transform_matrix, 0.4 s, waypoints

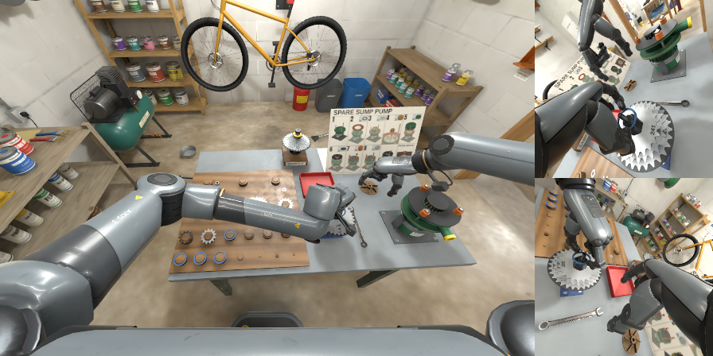R 504 -357 208, 0 -1 -100, 61 80 -1, 50, tips 16 1 124, 28 91 125, 6 44 75, -13 40 66. L 449 -233 153, 10 -10 -99, -68 72 -14, 21, tips 17 -20 108, 26 -71 110, 6 -45 63, -14 -43 57. Base. Head 0 50. Camera 127 0 706, 64 0 -77, 0 -100 0
right matrix: -0.795 0.607 -0.003 0.504 0.607 0.795 -0.008 -0.357 -0.002 -0.008 -1.000 0.208; gripper: 0.050; thumb: 0.016 0.001 0.124; index: 0.028 0.091 0.125; middle: 0.006 0.044 0.075; ring: -0.013 0.040 0.066
left matrix: -0.726 -0.680 0.103 0.449 -0.688 0.719 -0.100 -0.233 -0.006 -0.143 -0.990 0.153; gripper: 0.021; thumb: 0.017 -0.020 0.108; index: 0.026 -0.071 0.110; middle: 0.006 -0.045 0.063; ring: -0.014 -0.043 0.057
base: 0.000 0.000 0.000
head: -0.001 0.880

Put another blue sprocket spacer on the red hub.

right thumb: 0.017 0.002 0.124
left matrix: -0.726 -0.681 0.094 0.450 -0.688 0.719 -0.100 -0.231 0.000 -0.137 -0.991 0.144; gripper: 0.005; thumb: 0.018 -0.027 0.106; index: 0.026 -0.063 0.107; ring: -0.013 -0.043 0.057
head: -0.003 0.880
